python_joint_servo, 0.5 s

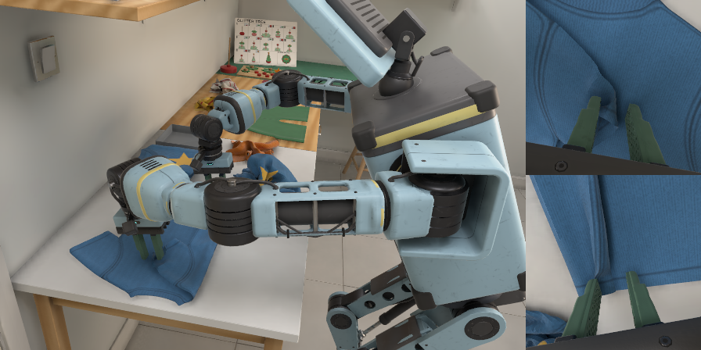R joints 115 28 -101 82 97 -83 -37, 535 -162 31, -19 0 -98, 98 -1 -19, 29. L joints 112 14 -97 49 97 -88 -55, 618 152 29, -20 0 -98, 98 0 -20, 29. Torso joints 371. Base. Camera 293 874 691, 9 -87 -49, -98 -15 9
right.servo_j([2.000, 0.497, -1.761, 1.423, 1.685, -1.447, -0.650])
right.gripper.move(0.029)
left.servo_j([1.956, 0.245, -1.699, 0.861, 1.696, -1.530, -0.966])
left.gripper.move(0.029)
torso.move(0.371)
base.move(0.000, 0.000, 0.000)

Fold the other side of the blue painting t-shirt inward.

right.servo_j([2.024, 0.503, -1.793, 1.451, 1.566, -1.330, -0.608])
right.gripper.move(0.037)
left.servo_j([1.964, 0.255, -1.709, 0.889, 1.602, -1.390, -0.938])
left.gripper.move(0.036)
